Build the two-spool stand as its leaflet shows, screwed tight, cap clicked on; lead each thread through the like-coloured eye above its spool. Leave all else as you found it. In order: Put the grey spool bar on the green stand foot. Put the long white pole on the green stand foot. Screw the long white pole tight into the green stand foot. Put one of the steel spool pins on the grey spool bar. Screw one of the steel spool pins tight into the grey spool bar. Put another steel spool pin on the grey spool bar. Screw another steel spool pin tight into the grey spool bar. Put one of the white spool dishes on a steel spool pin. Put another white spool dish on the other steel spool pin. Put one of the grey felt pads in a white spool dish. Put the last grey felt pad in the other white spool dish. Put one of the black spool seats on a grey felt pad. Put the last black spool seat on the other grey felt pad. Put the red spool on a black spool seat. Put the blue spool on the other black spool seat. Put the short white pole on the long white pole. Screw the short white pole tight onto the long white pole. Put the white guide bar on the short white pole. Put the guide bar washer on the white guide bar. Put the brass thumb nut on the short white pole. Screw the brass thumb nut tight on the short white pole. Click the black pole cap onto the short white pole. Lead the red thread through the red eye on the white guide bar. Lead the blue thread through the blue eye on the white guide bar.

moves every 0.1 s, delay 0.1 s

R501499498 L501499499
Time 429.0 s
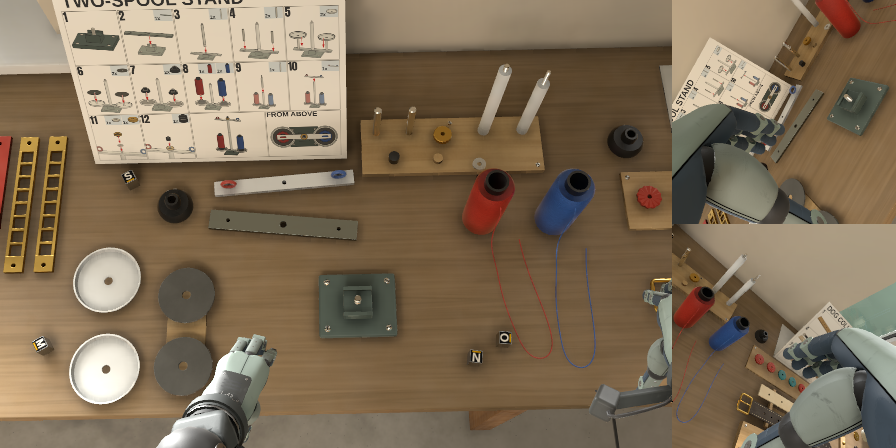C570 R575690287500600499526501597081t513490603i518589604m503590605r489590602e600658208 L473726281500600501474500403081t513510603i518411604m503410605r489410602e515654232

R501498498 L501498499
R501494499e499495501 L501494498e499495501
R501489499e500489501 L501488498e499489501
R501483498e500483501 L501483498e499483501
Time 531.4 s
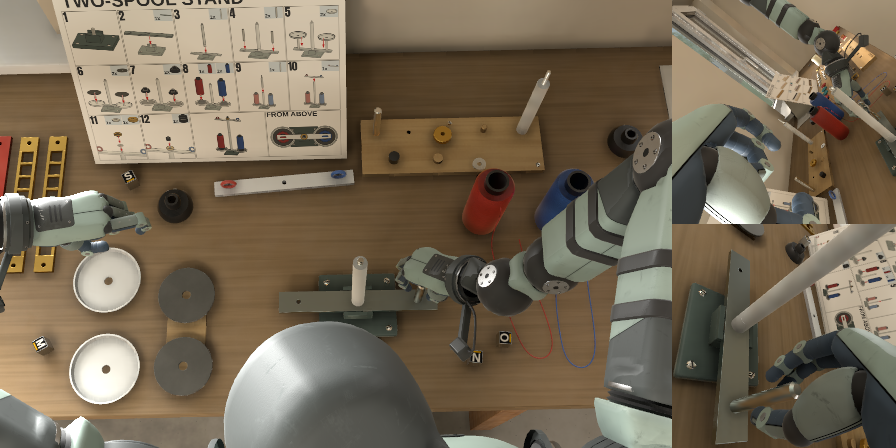C570 R527771323501600499414502551021t512523604i520556606m505556605r492534555e577659321 L434715325541591511412542479028t513489590i513433591m505464562r492466555e399630278

R501499499500445501500
R500500498500445500500
R500500498500446500500
R501499498499445500500
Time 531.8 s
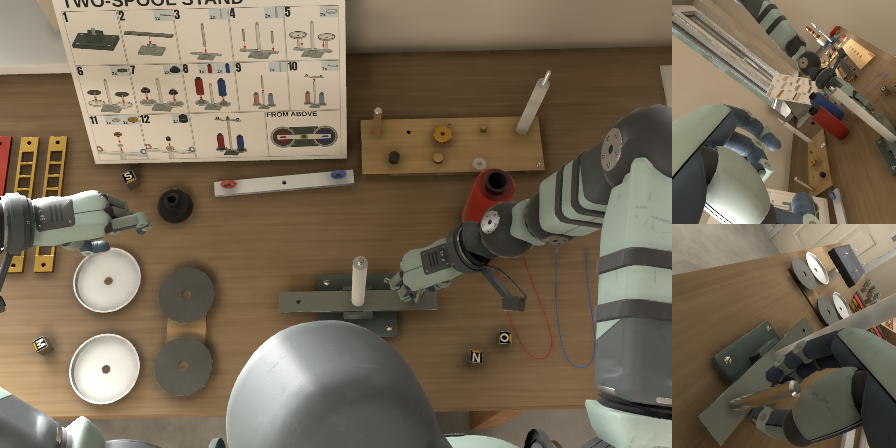C570 R527771323501600500407501464021t512523604i520556606m505556605r492534555e565657322 L434715325541591511412542479028t513489590i513433591m505464562r492466555e399630278

R501499498499445500500t500501500i500498500
R501500498500446499500t500504500i500494500m500496501
R501500498500448499500t500505500
R501500498499464500500t500505500i499494500m500495500
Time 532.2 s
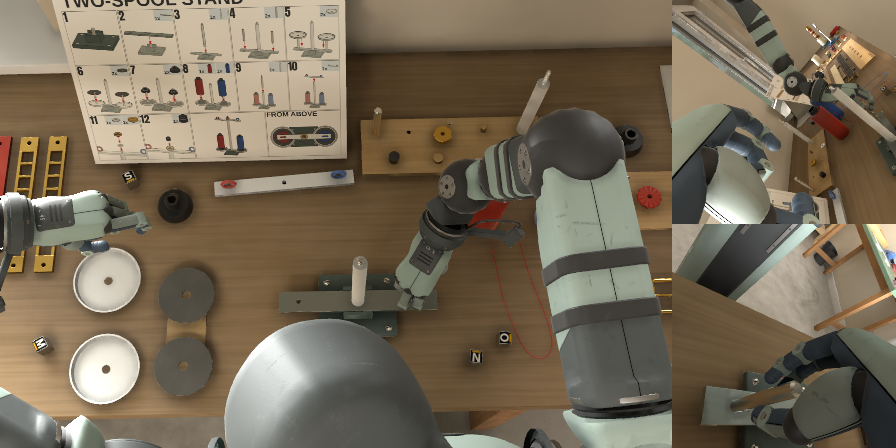C570 R527771323501600500451500413017t513525604i520553606m505555605r492534555e550658322 L434715325541591511412542479028t513489590i513433591m505464562r492466555e399630278

Rt500504500i499494500m500494500
R502500498500498500500t500504500i500494500m500494500
Rt500499500i500493500m500495500
R501500499500500500500t500499500i500499500m500494500
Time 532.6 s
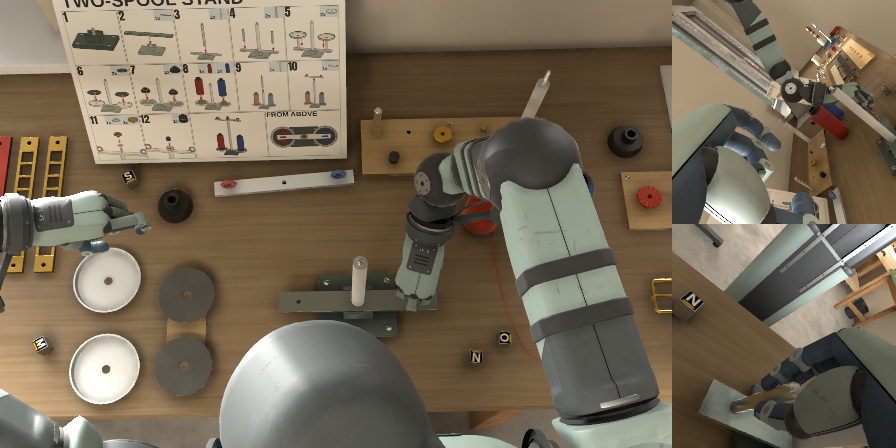C570 R527771323501600499472499404007t512528605i520547606m505548606r492534555e542660321 L434715325541591511412542479028t513489590i513433591m505464562r492466555e399630278

Rt501504499i499497499m500498499
Rt501511497i499496498m500497498r500500499
Rt502516495i498493497m499495496r500500497
hold
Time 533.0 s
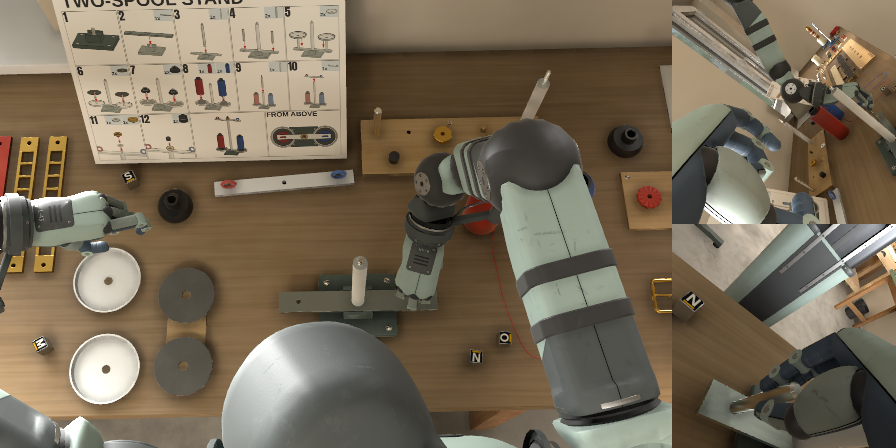C570 R527771323501600499472499404005t512529604i520546606m505546605r492534555e542660321 L434715325541591511412542479028t513489590i513433591m505464562r492466555e399630278

Rt501511497m500496498
R501499498501508500500t501510497r500500498
R501499499501528500500r500500498
R501499499500546500500r500500498e548493506
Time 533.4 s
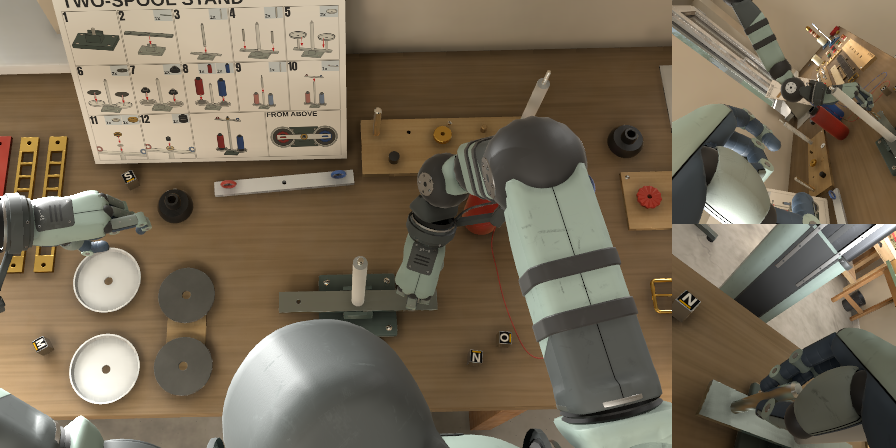C570 R527771323501600500464500407004t512529604i520546606m505546605r492534552e543660321 L434715325541591511412542479028t513489590i513433591m505464562r492466555e399630278

R501499499500554501500
R501499500500554501500i499494498r500500498
R501498500500554500500
R501498500500555500500t503512496i499492497m499494497r500500498
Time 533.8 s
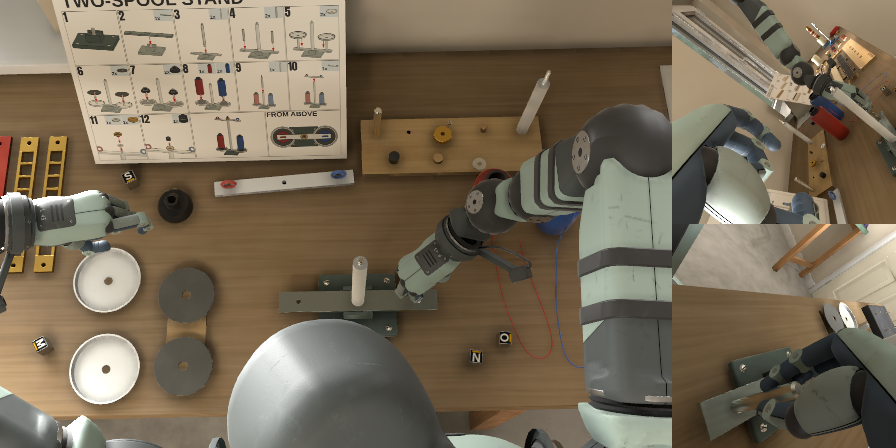C570 R527771323501600499405500468004t511530604i520546606m506547605r492534549e567657322 L434715325541591511412542479028t513489590i513433591m505464562r492466555e399630278

R501499499500554500500t503513496m499493497r500501498
R501499500501554500500t503514495i498491497
R501499500501554500500i497492497
R501498499501552500500r499501499
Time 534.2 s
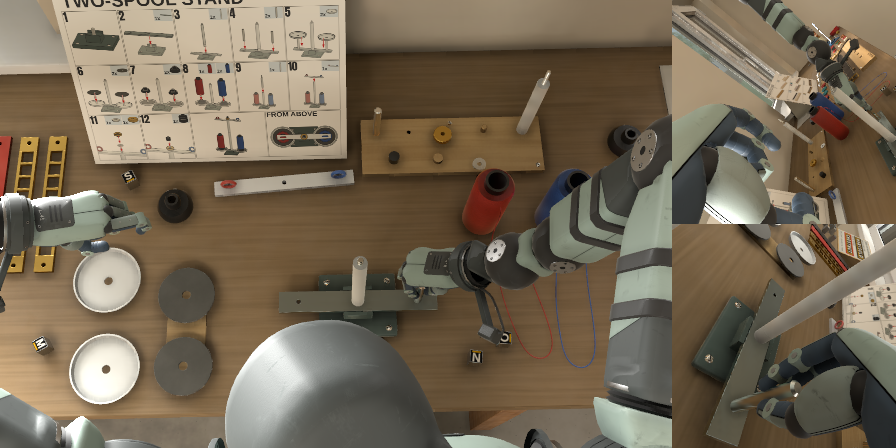C570 R527771323501600499407501536002t511530604i521545606m505545605r492535548e576658321 L434715325541591511412542479028t513489590i513433591m505464562r492466555e399630278

R501498499500545500500
R500499499500539500500
R500499499500535500500i497490496m500495497r500501500e485506504
R501499499500529500500
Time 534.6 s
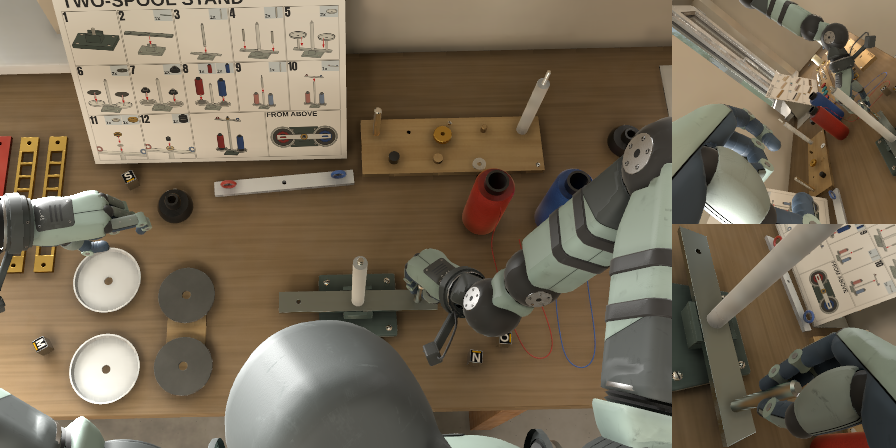C570 R528771322501600499447502585002t511531604i521546606m505545605r491535547e575661321 L434715325541591511412542479028t513489590i513433591m505464562r492466555e399630278

R501500499500525500500e481513504
R501500499500523500500e472515506
R500499499500523499500i498491496m500496498e465519504
R500499500501518499500t502506498i499496498m500498499
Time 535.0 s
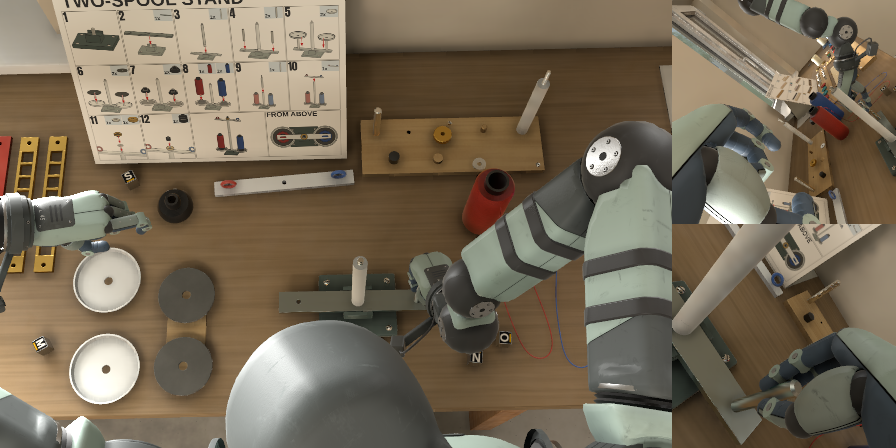C570 R528771322500600499481501598002t511531604i520546606m505545605r491536547e567666323 L434715325541591511412542479028t513489590i513433591m505464562r492466555e399630278

R500499500501510500500t500499500i500501500m500499500
Rm500501500
R501499499500500499500
R501500499500493499500t501500500i500501500m500501500
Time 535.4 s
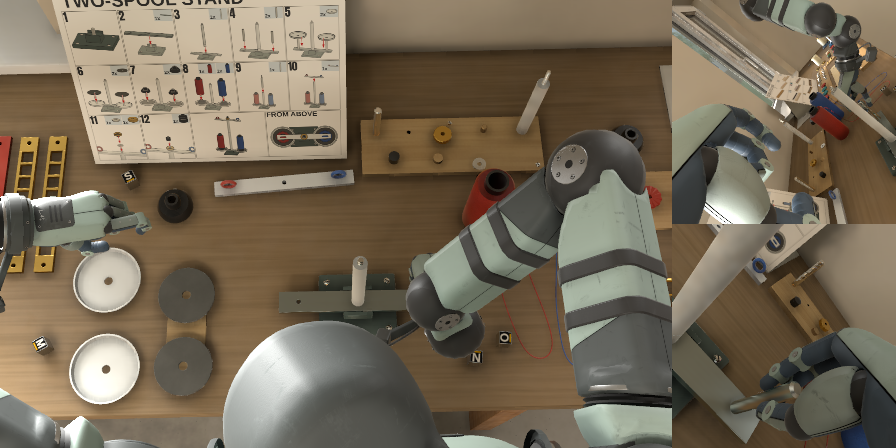C570 R527771323500600499493501600006t511528604i521547606m504547605r491536547e560671323 L434715325541591511412542479028t513489590i513433591m505464562r492466555e399630278

R501500499500485499500t501499500i499502500m500502500
R501500499500479500500t501495500i500506500m500506500r500500501
R502499499499478500500t501492499i499510499m500510499r500499504e528481497
R502498499500477500500t501493500i500507499m501507500r500499504e529488495
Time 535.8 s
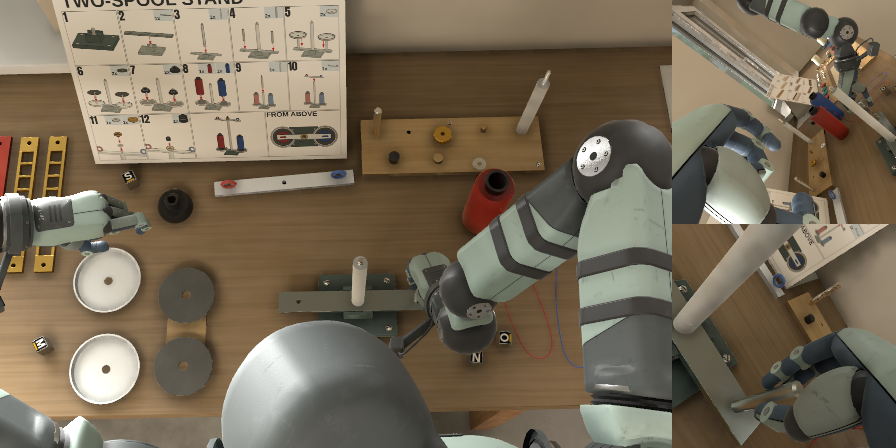C570 R527771322502600499468501595015t512525604i520552606m504552605r491536548e568664323 L434715325541591511412542479028t513489590i513433591m505464562r492466555e399630278

R501499499500473501500t500497500r500499504
R500499499499467501500t500501500i500501500r500499504
R500498501500462501500t500502500r500499504
R500499500500456501500
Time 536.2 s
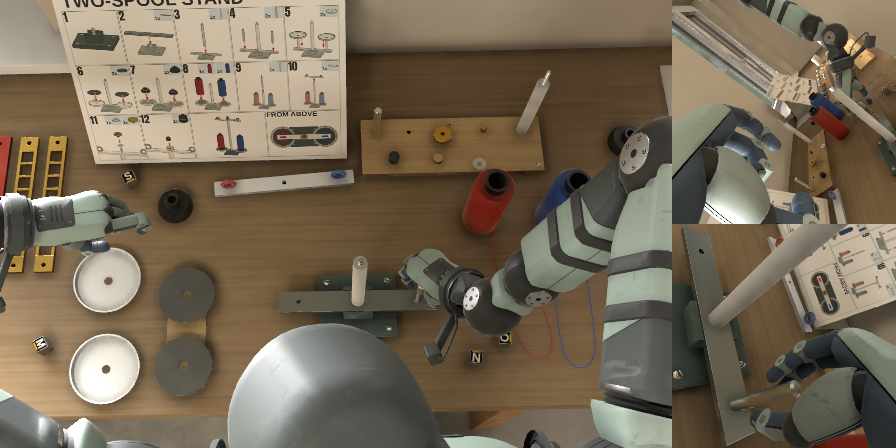C570 R527771322502600499435502576022t512522604i520556605m505556605r491535553e574661321 L434715325541591511412542479028t513489590i513433591m505464562r492466555e399630278

R501500499500450501500
R501500499500446501500
R501500499500445500500r500500501
R501499499500445500500
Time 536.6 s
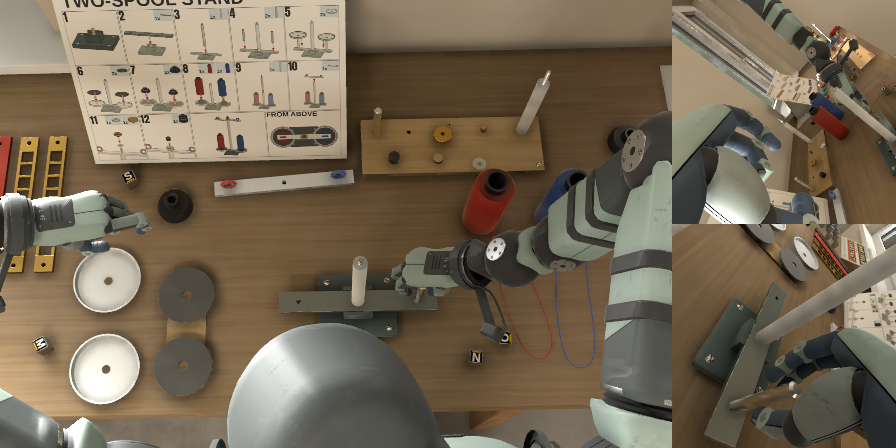C570 R527771323501600500400501503021t512523604i520556605m505556605r491534555e571656321 L434715325541591511412542479028t513489590i513433591m505464562r492466555e399630278

R501500498499445500500
R501500497499446500500
R501500497499446500500i500499500m500499500
R501500498500446500500t500504500i500496500m500496500
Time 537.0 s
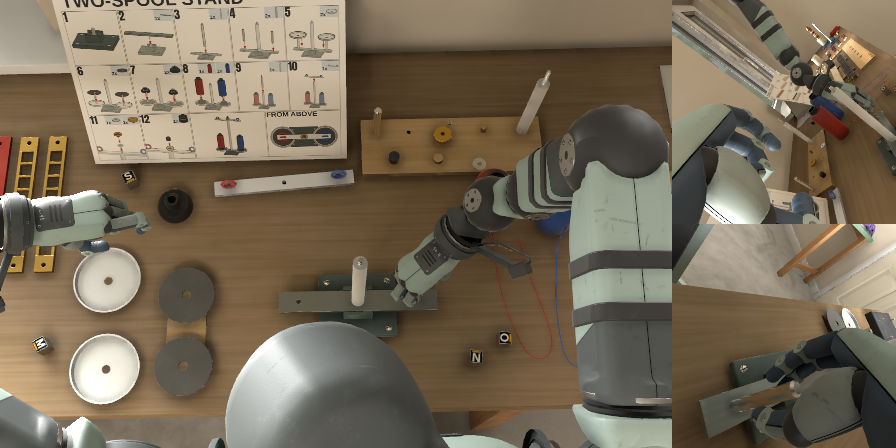C570 R528771323500600499428500430021t512523604i520556605m505556605r491534556e555658322 L434715325541591511412542479028t513489590i513433591m505464562r492466555e399630278

R500500498500447500500i500495500m500495500
R501499498500464499500t500504500i500495500m500495500
Rt500504500i500495500m500495500
R502500499500498500500i500495500m500495500
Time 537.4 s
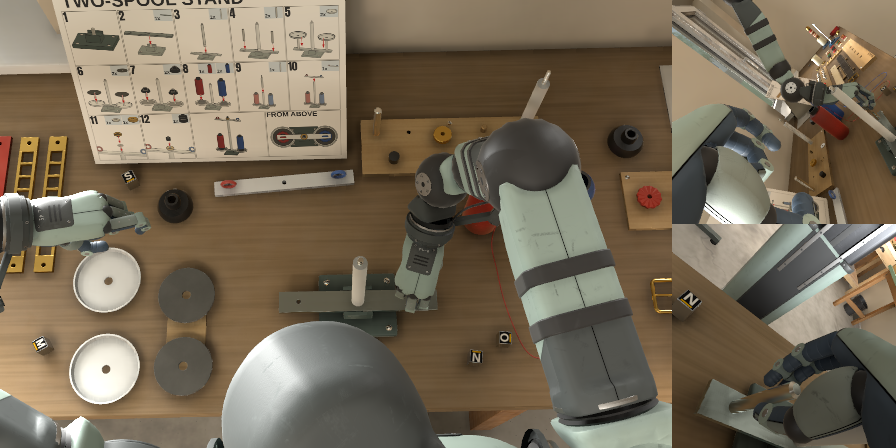C570 R527771323501600499472500404012t512527604i520551605m505551605r491534556e541660320 L434715325541591511412542479028t513489590i513433591m505464562r492466555e399630278

R502500499t500504500i500495500m500495500
Rt500499500i500495500m500495500
R500499499500500500500i500494500m500500499
Rt501504499i499499499m500498499
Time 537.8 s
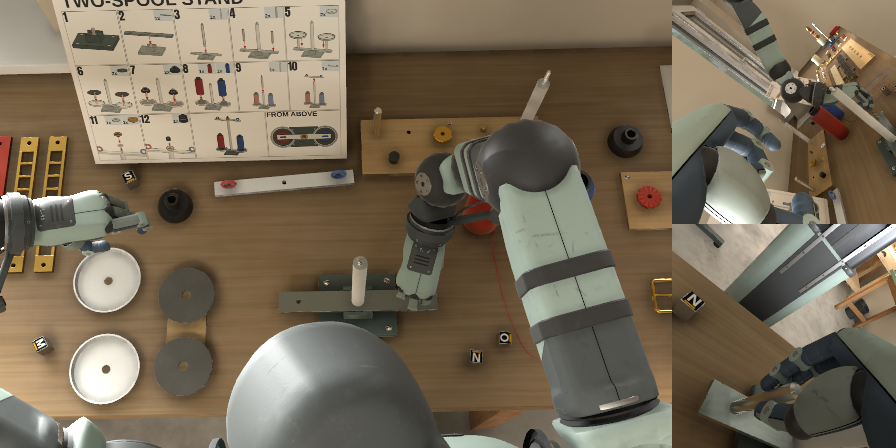C570 R527771323501600499473499404007t512527605i520546606m506547606r491534556e541660320 L434715325541591511412542479028t513489590i513433591m505464562r492466555e399630278

Rt501511497i499498498m499496498r500500498
Rt501513496i498497497
R501500499t501511497r500500497
R501500499500508500500i499495498m500495498
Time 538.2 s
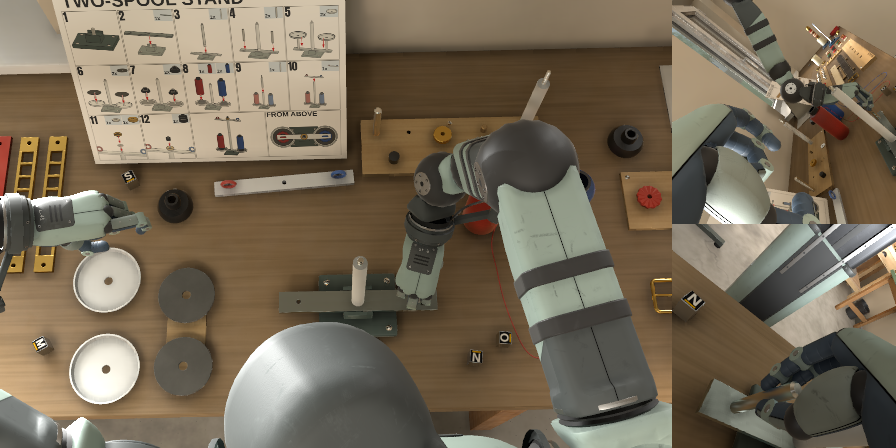C570 R527771323501600499473499404004t512529604i520547605m505546605r491534554e541660320 L434715325541591511412542479028t513489590i513433591m505464562r492466555e399630278

R501499498500529500500r500500498
R501499499500546500500r500500498
R501499499500553500500e550494505
R501499499501555500500m500496498r500500498
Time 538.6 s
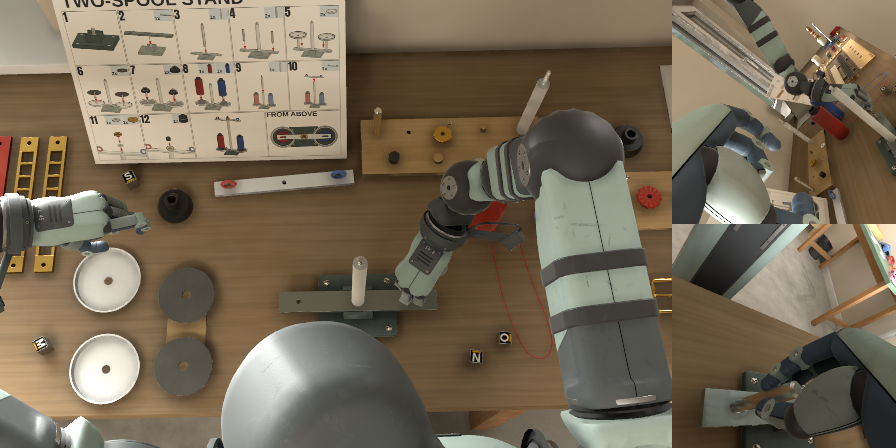C570 R527771323501600499433500426004t512529604i520546605m505546605r491534551e551659322 L434715325541591511412542479028t513489590i513433591m505464562r492466555e399630278

R501499499501555500500
R501499499500554500500t501511496i498494498m500494497r500501498
R501499499500554500500t501513496i498493498r500501498
R501499499500554500500t501513495m499493496r500501498
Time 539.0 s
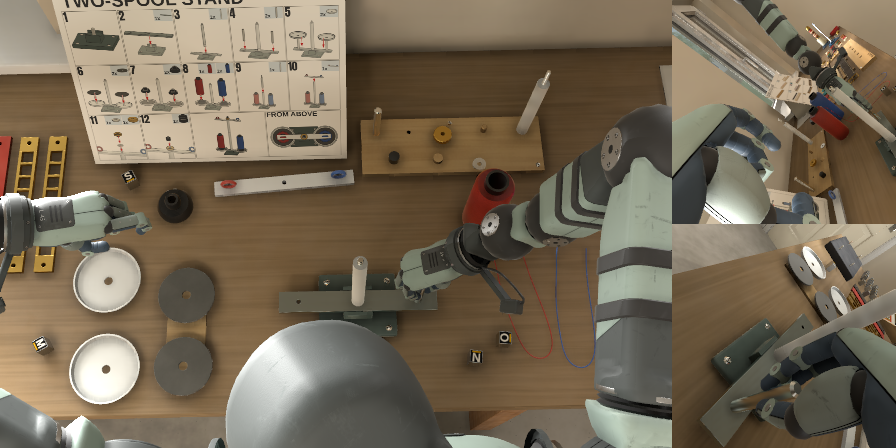C570 R527771323501600499400501498004t512530604i520546605m506546605r491535549e569656322 L434715325541591511412542479028t513489590i513433591m505464562r492466555e399630278

R501499499501554500500r500501498
R501499499501552500500
R501499500501545500500
R501499500500539500500e491506503
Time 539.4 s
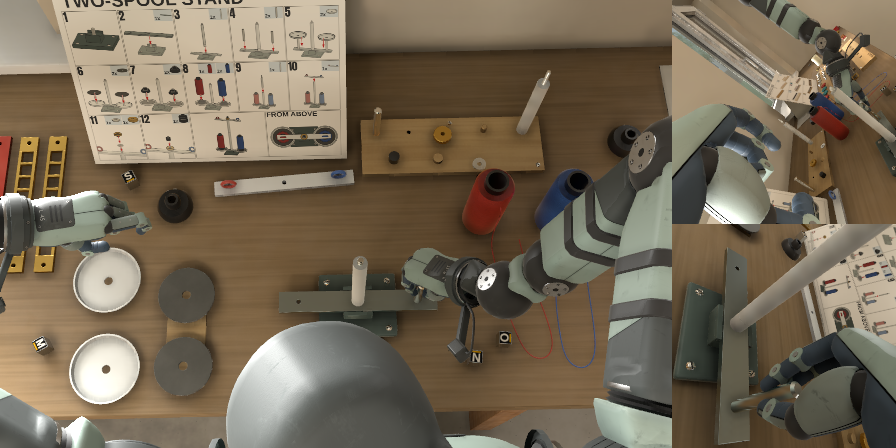C570 R527771322501600499426502567004t512530604i520546605m505547605r491536547e576659321 L434715325541591511412542479028t513489590i513433591m505464562r492466555e399630278

R501500499500535500500t502511496m500494497
R501500499501529500500t502510497i499495498
R501500499500525500500t502509497m500495498e481513504
R501500499500523500500t502511497i498494498m500494498e472515503
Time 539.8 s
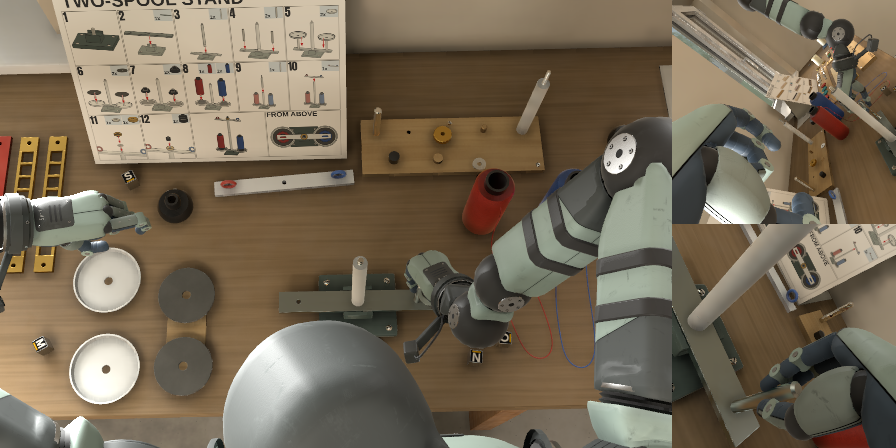C570 R527771322500600499469501595004t512530604i520546605m505546605r491536547e569664323 L434715325541591511412542479028t513489590i513433591m505464562r492466555e399630278

R501499499500523500500m500494497e465517503
R501499499500518499500t501505499i499497499m500497499
R501499499500510499500t500500499i501500500m500500499
R501500499t500499500
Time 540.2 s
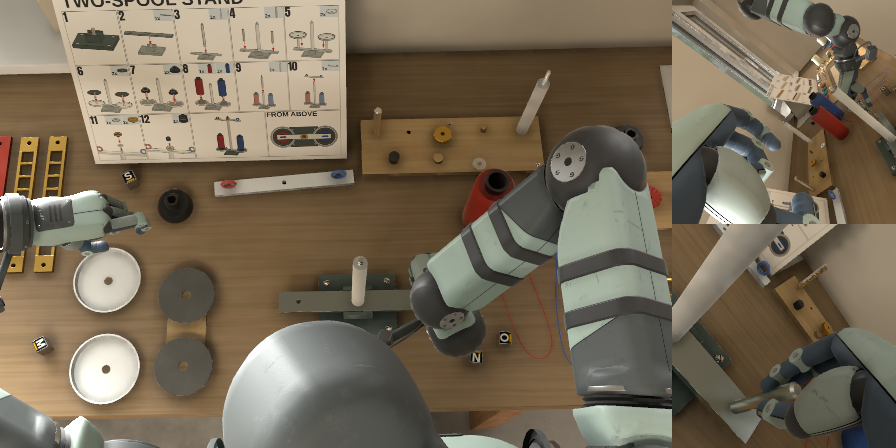C570 R527771323501600499493501600005t511529604i520546606m505547606r491536547e559670323 L434715325541591511412542479028t513489590i513433591m505464562r492466555e399630278

R502501499i500501500m500501500
R502501499500494500500t501500500i500502500m500501500
R502501498500485500500t500499500i500503500m500502500
R502500498500479500500t500495500i500507500m500506500r500500501e526480499
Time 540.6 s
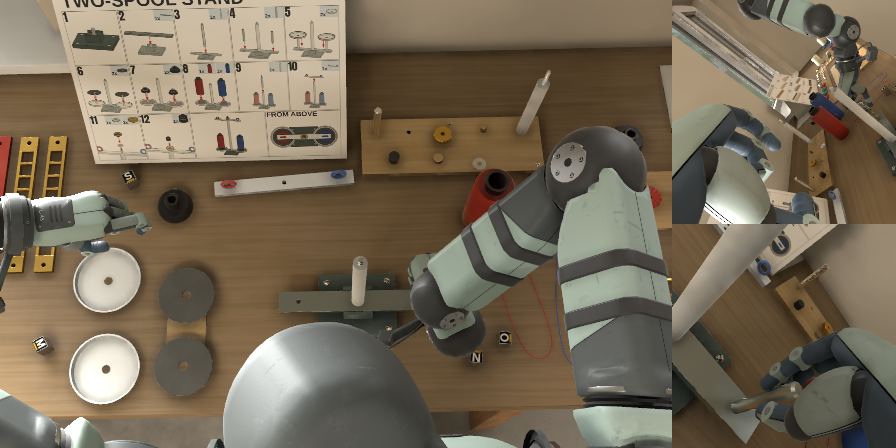C570 R527771323501600499487501599008t511528604i521548606m505548605r491536547e560669323 L434715325541591511412542479028t513489590i513433591m505464562r492466555e399630278

R501499499500478500500t501493500i500510499m500507500r500499504e528483497
R501498500500478500500t501495500i499508499r500498505e525486496
R501499500500473500500t501498500i499504500r500498506
R500499500500467501500
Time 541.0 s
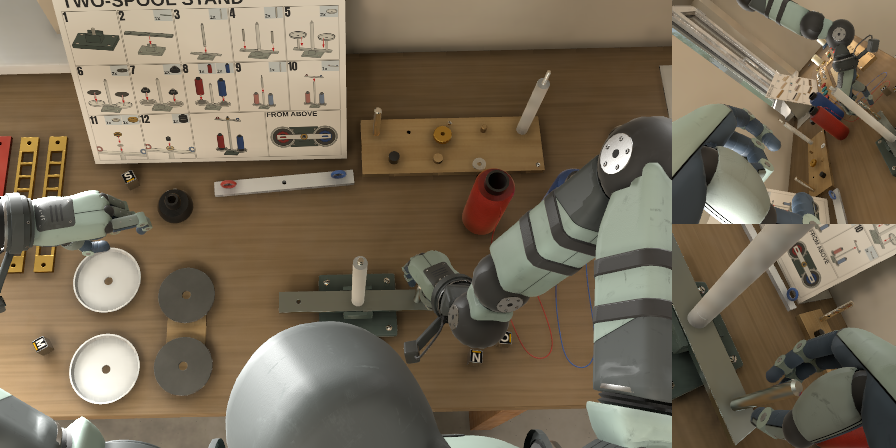C570 R528771322502600499457502590021t512522604i520557605m505555605r491534551e570663322 L434715325541591511412542479028t513489590i513433591m505464562r492466555e399630278

R499498500500464501500t500501500i500499500r500500503
R500498500500458501500i500499500
R501499500500451501500
R501499499500446501500
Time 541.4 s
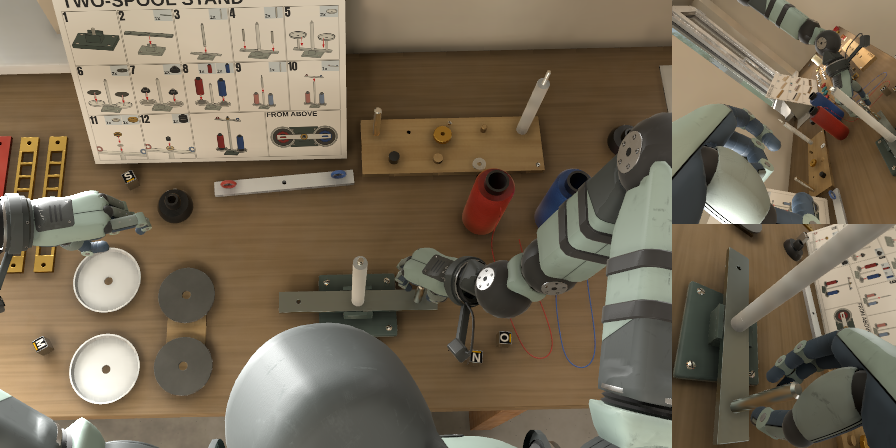C570 R527771323501600499415502553021t512523604i520556605m505556605r491534555e573659321 L434715325541591511412542479028t513489590i513433591m505464562r492466555e399630278

R501500499500445500500
R501500499500445500500
R501500498499445500500
R501500497499446500500
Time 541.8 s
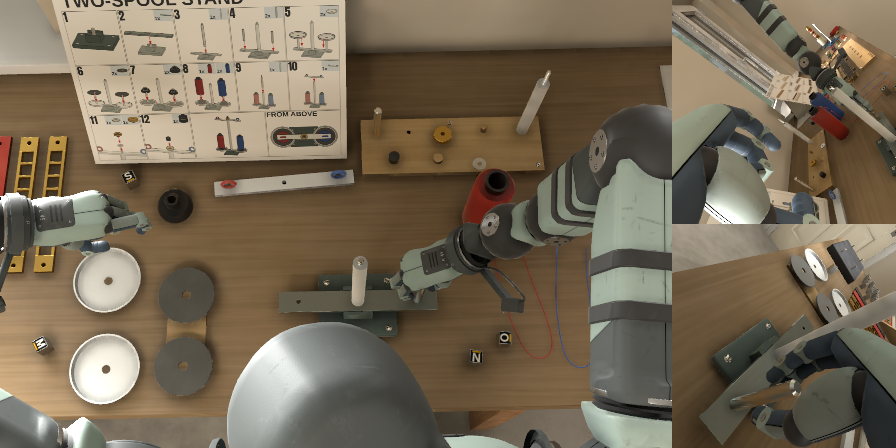C570 R527771323501600500406501466021t512523604i520556605m505556605r491534555e562657322 L434715325541591511412542479028t513489590i513433591m505464562r492466555e399630278

R501499498499446500500m500499500
R501499498499446500500t500504500i500496500m500496500
R500500498500446500500t500505500i500495500m500495500
R501500498500462500500i500495500m500495500
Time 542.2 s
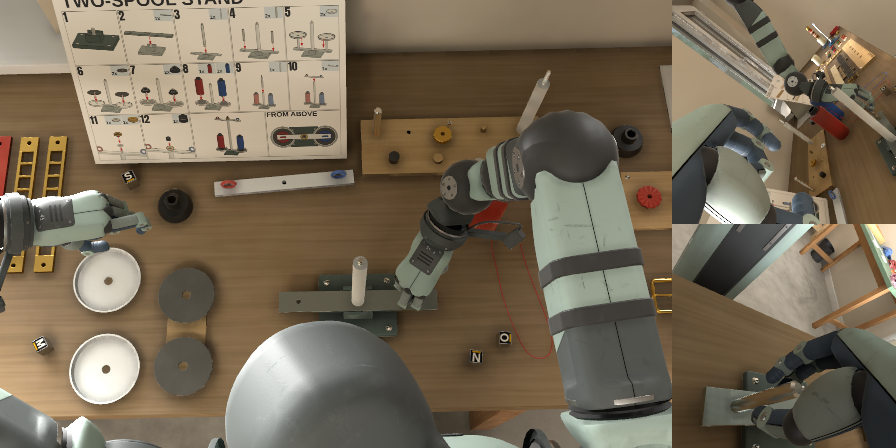C570 R528771323500600499450500413017t512524604i520554605m505554605r491534555e549659322 L434715325541591511412542479028t513489590i513433591m505464562r492466555e399630278

Rt500504500i500495500m500495500
R502500499500497500500t500504500i500495500m500495500
Rt500504500i500495500m500495500
Rt500499500i500495500m500494500
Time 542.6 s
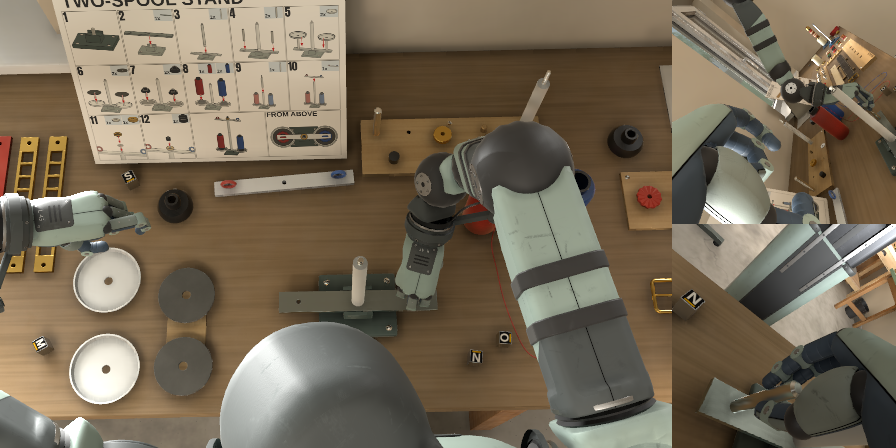C570 R527771323500600499473499404007t512529605i520548606m505547606r491534555e540661320 L434715325541591511412542479028t513489590i513433591m505464562r492466555e399630278

R501500498500500499500t501503499i500498499m500498499
Rt502510497i499497498m500496497r500500499
Rt502515495i499496498m500496496r500500497
R501499499500501500500
